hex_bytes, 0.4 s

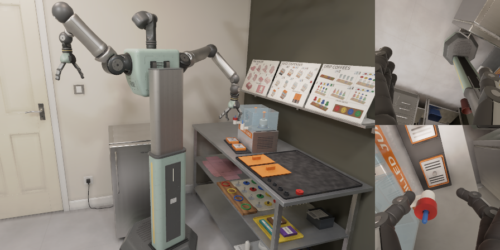R 364 508 1999, -1 100 0, -100 -1 4, 64, tips 0 -44 145, 23 102 129, 0 37 146, -23 101 131. L -744 164 1681, 0 100 0, 80 0 61, 126, tips 0 76 145, 23 -74 147, 0 -74 147, -23 -74 147. Base. Camera 728, 0 27 96, 100 -1 0

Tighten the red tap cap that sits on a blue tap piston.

76C7AA7EF7F87F9BB393F800846800800800800800805800800800800800800800800800800000800800800800800800800800800800800800800800800
